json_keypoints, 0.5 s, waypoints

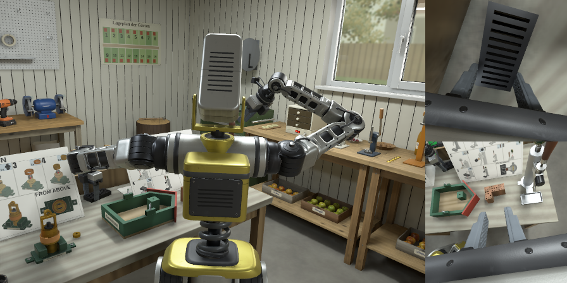R 367 -106 425, 45 50 -74, 74 -67 0, 28. L 461 553 20, 2 -1 -100, -52 -85 0, 57. Base. Camera -903 16 672, 96 0 -26, 1 -100 4
{"right": {"points": [313.6, -165.6, 514.4, 349.4, -89.8, 425.2, 385.1, -122.2, 425.1]}, "left": {"points": [458.5, 554.4, 139.8, 440.4, 520.7, 19.7, 480.7, 586.3, 19.9]}, "base": [0.0, 0.0, 0.000]}

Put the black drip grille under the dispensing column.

{"left": {"points": [442.0, 533.0, 191.6, 414.5, 510.2, 72.3, 451.6, 565.9, 71.9]}, "base": [-0.1, 0.0, 0.000]}
